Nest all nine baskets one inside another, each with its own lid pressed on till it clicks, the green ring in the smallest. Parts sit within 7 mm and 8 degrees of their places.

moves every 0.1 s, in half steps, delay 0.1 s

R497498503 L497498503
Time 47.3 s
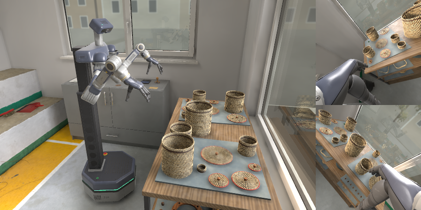C524 R471613531500600500600500504096t515488623i521606624m504606625r487607622l472604602e398614555 L492616694500600500400500496096t515512623i521394624m504394625r487393622l472396602e417614664

R497500518500496500500 L492500515500504500500
R497504543500488500500 L484504535499512498500
R498508570499482498500 L473508557499522498500e518488503
R497512594499476498500 L463512580499530498500e522452495
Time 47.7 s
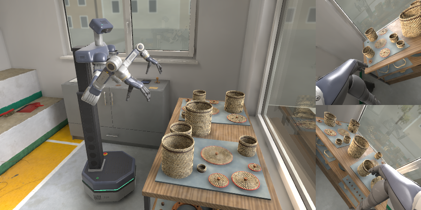C524 R471614539500600500599500512096t515488623i521606624m504606625r487607622l472604602e398618556 L489617700501600500400501505096t515512623i521394624m504394625r487393622l472396602e420613664

R496514604502472499500 L459512592499534498500e531416492
R497516606502470499500 L457512592500534500500e544394500
R497516606502470499500 L458514590500534500500e562382522
R499516606502470499500e506524513 L458514590500534500500e575384543
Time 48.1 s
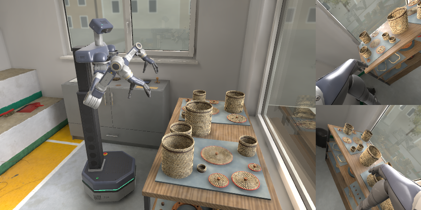C524 R471618562501600500594499533096t515488623i521606624m504606625r487607622l472604602e399625560 L480620720501600499405502530096t515512623i521394624m504394625r487393622l472396602e430591665

R498516608502470499500e495512504 L459514592501536497500e594416568
R498514608502472499500e501510504 L459514592501536497500e603444590
R497512606501472497500e515516508 L459512592500534500500e598450605
R498514608501470497500e521514508 L459512592500534500500e582450616
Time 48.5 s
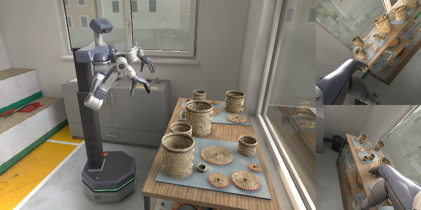C524 R471621585502600501585498553096t515488623i521606624m504606625r487607622l472604602e400628561 L471624739502600498415503553096t515512623i521394624m504394625r487393622l472396602e451576684

R497516606502470499500e513500500 L463512580501530497500e560454605
R496516604502472499500e518496498 L471508560501524497500e535462581
R496512590502476499500e528502501 L480504536500514500500e516476549
R497510568502480499500e529506505
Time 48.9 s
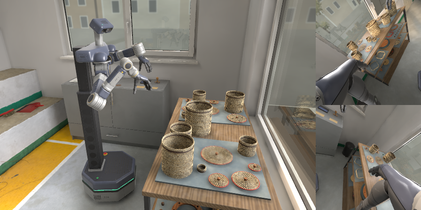C524 R471625607502600502572497570096t515488623i521606624m504606625r487607622l472604602e405628561 L465626752503600497426504568096t515512623i521394624m504394625r487393622l472396602e460567702

R499506540502488499500e518504504
R499502517 L498500501502500499500
hold
R496498501
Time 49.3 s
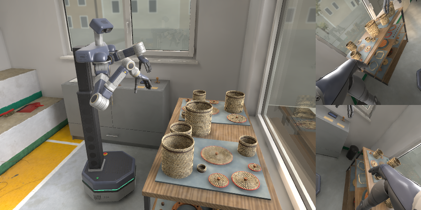C524 R471626613502600503568497573096t515488623i521606624m504606625r487607622l472604602e407629562 L465626752503600497427504568096t515512623i521394624m504394625r487393622l472396602e460567703

hold
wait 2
R497498503 L497500503
hold
hold
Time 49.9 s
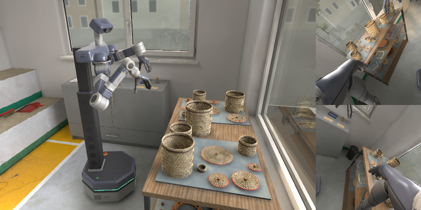C524 R471626613502600503568497573096t515488623i521606624m504606625r487607622l472604602e407629562 L465626753503600498426504568096t515512623i521394624m504394625r487393622l472396602e460567703

hold
R498498501 B502500497
B507501489
B515503477
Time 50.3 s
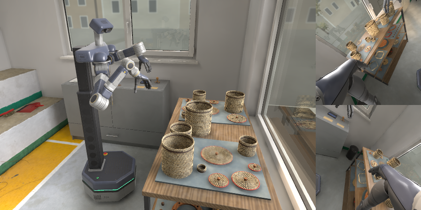C524 R470625612502600503569496572096t515488623i521606624m504606625r487607622l472604602e407629562 L467626752503600497427504569096t515512623i521394624m504394625r487393622l472396602e462567702

L503500503 B522504466
B529505456
B535506447
B540506438
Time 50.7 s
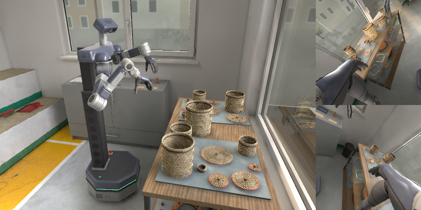C524 R474625603503600502578497563096t515488623i521606624m504606625r487607622l472604602e404629561 L488626742503600497437504577096t515512623i521394624m504394625r487393622l472396602e476567693

L498500501 B544506432
B547507427
B550507424
B551507423
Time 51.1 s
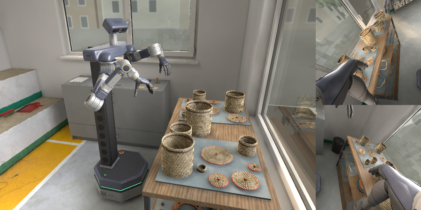C524 R475625587503600502590497544096t515488623i521606624m504606625r487607622l472604602e398629561 L520626719502600497455504589096t515512623i521394624m504394625r487393622l472396602e498567674

B550507423
B548507425
L494498500500500500500 B546506429
B543506434
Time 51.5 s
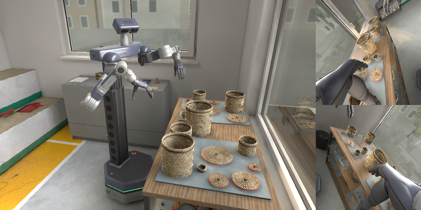C524 R473625570503600501597497523096t515488623i521606624m504606625r487607622l472604602e392629563 L547626689501600496477504597096t515512623i521394624m504394625r487393622l472396602e515567650

L496498502 B539506441
B533505449
B526504459
B520504469
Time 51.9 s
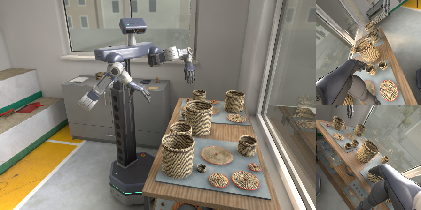C524 R470626558503600501600497507096t515488623i521606624m504606625r487607622l472604602e388629565 L561626664500600497493503600096t515512623i521394624m504394625r487393622l472396602e523567631

B513503480
hold
hold
hold
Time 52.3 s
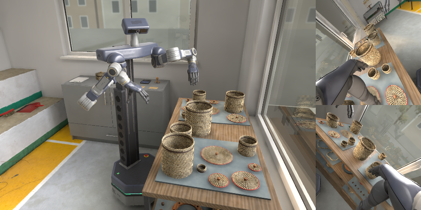C524 R468625556503600500600497503096t515488623i521606624m504606625r487607622l472604602e387629565 L563626659500600496496504600096t515512623i521394624m504394625r487393622l472396602e525567627

hold
hold
hold
hold
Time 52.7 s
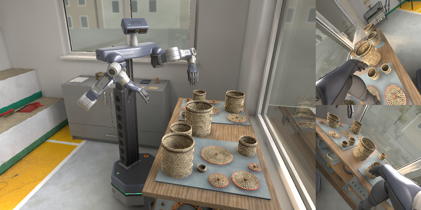C524 R468625556503600500600497504096t515488623i521606624m504606625r487607622l472604602e387629565 L563626659500600496496504600096t515512623i521394624m504394625r487393622l472396602e525567627

hold
hold
E507501
E528506
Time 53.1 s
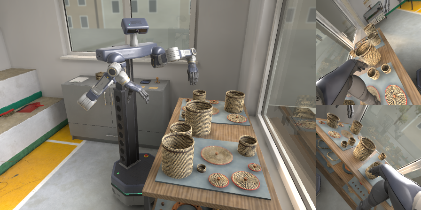C524 R468625556503600500600497503096t515488623i521606624m504606625r487607622l472604602e387629565 L563626659500600496496504600096t515512623i521394624m504394625r487393622l472396602e525567627

E560512
E593519
E617523
E626525
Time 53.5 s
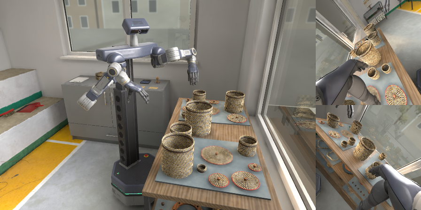C524 R468625556503600500600497503096t515488623i521606624m504606625r487607622l472604602e387629565 L563626659500600496496504600096t515512623i521394624m504394625r487393622l472396602e525567627

E617523
E592519
E556511
hold
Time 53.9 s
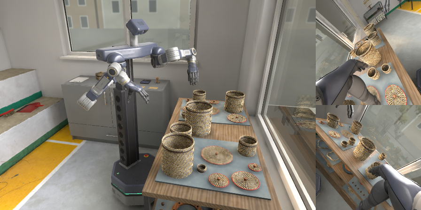C524 R468625556503600500600497503096t515488623i521606624m504606625r487607622l472604602e387629565 L563626659500600496496504600096t515512623i521394624m504394625r487393622l472396602e525567627

hold
hold
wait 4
Li499500500m500507500r500502500
Li497500500m500533494r500520501l501508504
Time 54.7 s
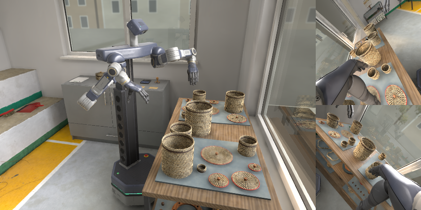C524 R468625556503600500600497503096t515488623i521606624m504606625r487607622l472604602e387629565 L563626659500600496496504600096t515512623i521394624m504394625r487393622l472396602e525567627

Li495500500m501556473r501552487l503537506
Li495500500m502552456r502563458l507561486
Lm502530460r502544447l506556457
Lm501509477r502516459l505528452
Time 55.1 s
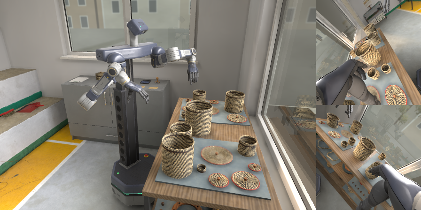C524 R468625556503600500600497503096t515488623i521606624m504606625r487607622l472604602e387629565 L563626659500600496496504600073t515512623i516395624m505452592r489454597l475447601e525567627

Lm501503491r501502485l501504470
Lm500500494r500500498l500499493
Lm500500496r500500498l500500498
L507502504500498500500t500495502i500511502r500499496e503494503
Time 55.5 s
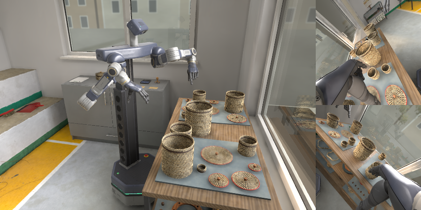C524 R468625556503600500600497503096t515488623i521606624m504606625r487607622l472604602e387629565 L563626659500600496496504600072t515512623i515395624m506457576r490460570l479461562e525567627

L529506512500492500500t500488502i500517502l500500498e521488513
L554508521500486500500t500489501i500516501r500500498e539486524
L581512528500480500500t500488500i500511500e555490531
L598516533500474500500t500491500i500511500e564504533
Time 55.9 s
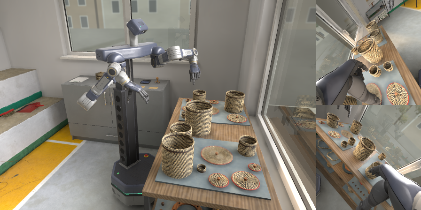C524 R468626556504600500600496503096t515488623i521606624m504606625r487607622l472604602e387629565 L572627661500600497489503599052t515501625i515411626m506456575r490460566l479461560e533565632

L602518534500472500500t500489500i500512500e565514535
L602518534499472498500t500488500i500511500e561518536
L602516534499474498500t500490500i500505500e557520535
L600516534499474498500t500490500i500505500e556522540
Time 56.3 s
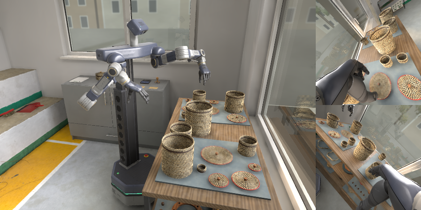C524 R468625556503600500600497503096t515488623i521606624m504606625r487607622l472604602e387629565 L594631668500600497469503595033t515488625i515424626m506457574r490460566l479461560e547568640

L600518534499472498500t500499500i500502500e550520539
L602518534501472498500t500490498i501514497m500500498r500500499l500500499
L602518534501472498500t500497500i500502500m500499500r500500501l501500500
L602516534499472498500t500496500m500500501r500500501l501500500
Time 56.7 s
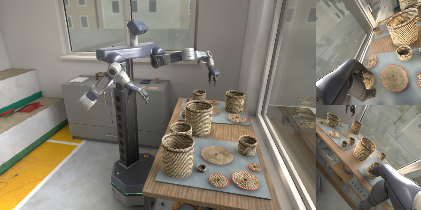C524 R468625556503600500600497503096t515488623i521606624m504606625r487607622l472604602e387629565 L617635675501600497450503587021t515480624i516432624m506457573r490460566l479461559e558574649

L602516534499472498500m500500501r500500501
L602518532499472498500
L602518532501472498500
L600520533501472498500
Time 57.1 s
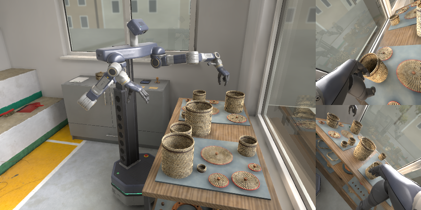C524 R468625556503600500600497503096t515488623i521606624m504606625r487607622l472604602e387629565 L640639682501600497434503575021t515479624i515429626m506456574r490460567l479461560e567581661

L595530532501472498500e532536565
L581548528499474498500e525540563
L551576516499474496500e514548531
L523600508501472496500e504556501
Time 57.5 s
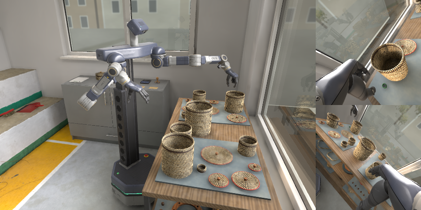C524 R468625556503600500600497503096t515488623i521606624m504606625r487607622l472604602e387629565 L659648688502600497420503560021t515479624i515429626m506456574r490460567l479461560e572590673

L506608500501472498500e495558485
R498500499 L499600498501474498500e493554483
L496582499502480499500
L496558499500486500500
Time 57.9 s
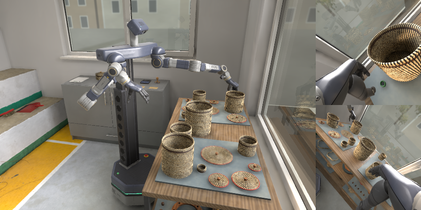C524 R468625556503600500600497503096t515488623i521606624m504606625r487607622l472604602e387629565 L661670689503600498410503543021t515479624i515429626m506456574r490460567l479461560e571601671

L496528501499492498500
hold
hold
hold
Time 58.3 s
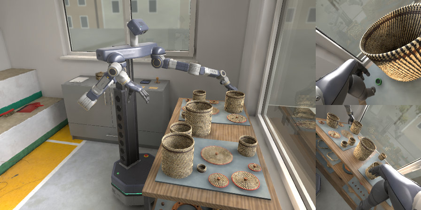C524 R468625556503600500600497504096t515488623i521606624m504606625r487607622l472604602e387629565 L661675689504600498408504539021t515479624i515429626m506456574r490460567l479461560e570603670

hold
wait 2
L496498501
L496498499
hold
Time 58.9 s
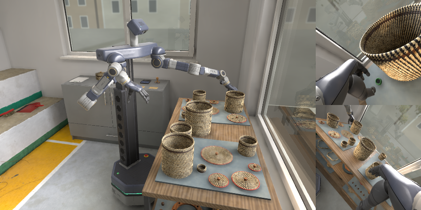C524 R468625556503600500600497504096t515488623i521606624m504606625r487607622l472604602e387629565 L661675689504600498408504539021t515479624i515429626m506456574r490460567l479461560e570603670

hold
L498498501
hold
L499508496
L499522490
L499530490
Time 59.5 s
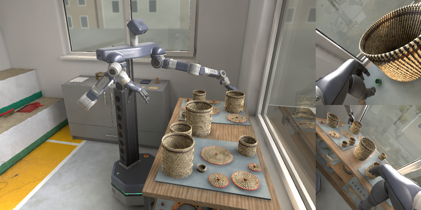C524 R468625556503600500600497503096t515488623i521606624m504606625r487607622l472604602e387629565 L661677687504600498408504539021t515479624i515429626m506456574r490460567l479461560e570605670

L500532492t500497500i500502500
L498530494t500494500i500505500
L498528499i500505500
L496518501t500495500i500506500
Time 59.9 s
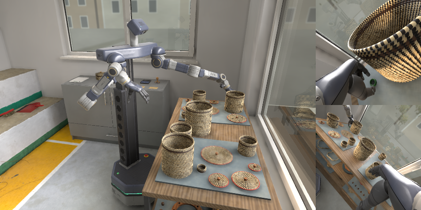C524 R468625556503600500600497503096t515488623i521606624m504606625r487607622l472604602e387629565 L661684686503600498408504539016t515475624i516431626m506457574r490460567l479461560e570609671

Lt500495500i500506500
Li500506500
Lt499495500i500506500
Lt500495498i500505498r500500499
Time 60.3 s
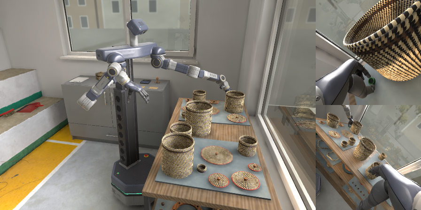C524 R468625556503600500600497503096t515488623i521606624m504606625r487607622l472604602e387629565 L661685686504600498408504539011t515472625i515436626m506457574r490460567l479461560e570609672

Lt500489497i501510497m500500497r500500497l500500498
Lt501484495i502514495l500500497
Lm500500497r500500497
Lt501484496i502514496m500500497r500500497l501500497
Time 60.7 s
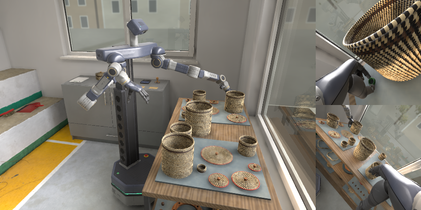C524 R468625556503600500600497504096t515488623i521606624m504606625r487607622l472604602e387629565 L661685686503600498408504539010t515472624i515439625m506456572r490460564l479461557e570609672

L500486500500502500500m500500497r500500497
L500460500500506500500m500500497r500500497l501499498e505472496
L498428501500510500500i502514495m500500497r500500497l500500498e505454490
L496404501500512500500e502450487
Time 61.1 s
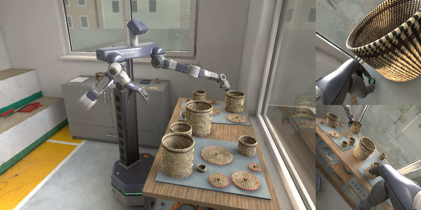C524 R469625556503600500600497503096t515488623i521606624m504606625r487607622l472604602e387629565 L661679686503600498409504541009t515471624i515438626m506456569r490460561l480461555e570604670

L496392501500512500500m500500497r500499497l500500498e501446489
L498390501500512500500e501444496
L498392499500514500500m500500497l500499498e503448503
L495392497501514502500e502450506
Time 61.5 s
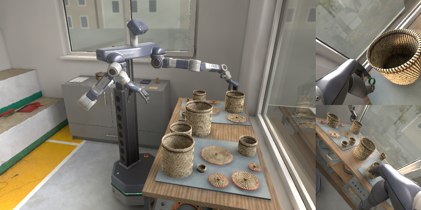C524 R468625556503600500600497503096t515488623i521606624m504606625r487607622l472604602e387629565 L661656685504600498413504550009t515471624i515438626m506456566r491459558l479461553e571592669

L483408480501512502500m500499498r499499499l500499499e494452487
L465428452500512500500
L449456428500514500500
L441482415500514500500m500500499r500499499l500499499e458480425
